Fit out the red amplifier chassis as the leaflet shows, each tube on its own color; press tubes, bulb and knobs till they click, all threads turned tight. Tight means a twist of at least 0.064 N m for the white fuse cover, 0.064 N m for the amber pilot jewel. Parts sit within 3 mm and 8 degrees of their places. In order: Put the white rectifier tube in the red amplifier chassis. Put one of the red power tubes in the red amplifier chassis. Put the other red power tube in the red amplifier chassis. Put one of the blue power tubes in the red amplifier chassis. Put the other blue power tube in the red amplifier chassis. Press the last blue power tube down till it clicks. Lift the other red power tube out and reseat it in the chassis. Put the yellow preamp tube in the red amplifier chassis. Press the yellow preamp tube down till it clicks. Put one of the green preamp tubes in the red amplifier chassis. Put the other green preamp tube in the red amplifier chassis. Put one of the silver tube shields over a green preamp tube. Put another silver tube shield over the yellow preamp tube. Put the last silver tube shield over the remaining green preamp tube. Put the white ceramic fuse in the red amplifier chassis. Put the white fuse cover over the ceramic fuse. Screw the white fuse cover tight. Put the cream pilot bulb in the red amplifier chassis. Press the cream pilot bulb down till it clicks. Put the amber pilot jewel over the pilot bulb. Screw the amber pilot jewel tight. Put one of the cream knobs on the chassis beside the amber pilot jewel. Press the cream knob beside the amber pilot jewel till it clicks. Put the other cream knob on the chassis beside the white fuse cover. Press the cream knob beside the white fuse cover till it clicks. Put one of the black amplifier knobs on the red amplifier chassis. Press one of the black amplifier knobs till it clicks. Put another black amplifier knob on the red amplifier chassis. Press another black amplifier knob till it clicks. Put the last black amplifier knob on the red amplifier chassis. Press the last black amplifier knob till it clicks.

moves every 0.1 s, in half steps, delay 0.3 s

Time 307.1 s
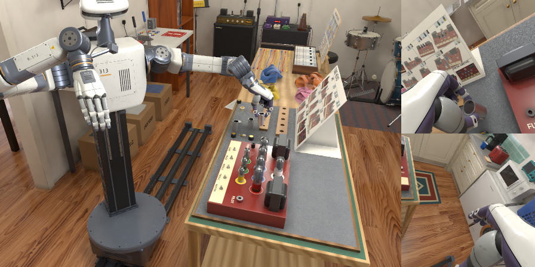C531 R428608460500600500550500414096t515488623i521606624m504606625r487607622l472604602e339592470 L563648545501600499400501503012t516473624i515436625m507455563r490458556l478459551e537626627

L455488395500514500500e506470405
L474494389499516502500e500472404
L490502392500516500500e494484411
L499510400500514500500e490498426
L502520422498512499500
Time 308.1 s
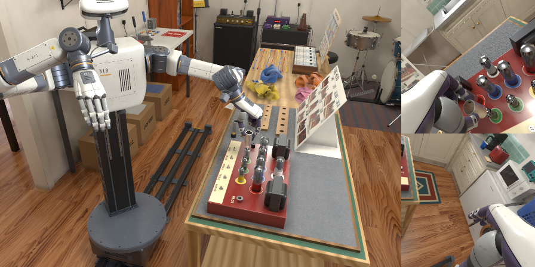C531 R428608459500600500550500414096t515488623i521606624m504606625r487607622l472604602e339592470 L547647502500600500403500525012t516473624i515436625m507455563r490457556l478459551e537625587

hold
hold
L502504501
L502508501501500503500
L502510501
L500510500
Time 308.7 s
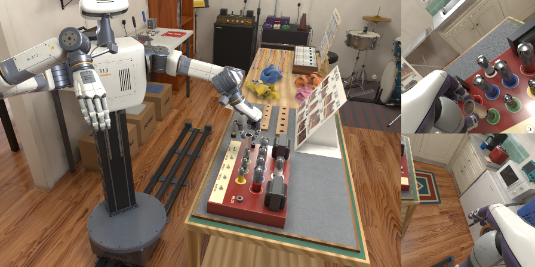C531 R428608460500600500550500414096t515488623i521606624m504606625r487607622l472604602e339592470 L547648502501600499403501526012t516473624i515436625m507455563r490457556l478459551e537625587

L500512500
L500512500
L500510500
L500510500
L500512500
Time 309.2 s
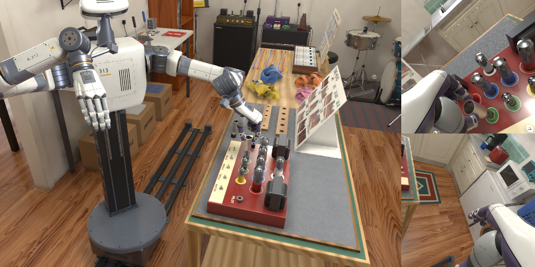C531 R428608460500600500550500414096t515488623i521606624m504606625r487607622l472604602e339592470 L547651502499600500403499526012t516473624i515436625m507455563r490457556l478459551e537626587

L500512500
L500512500
L500512500
L500512500
L500510500
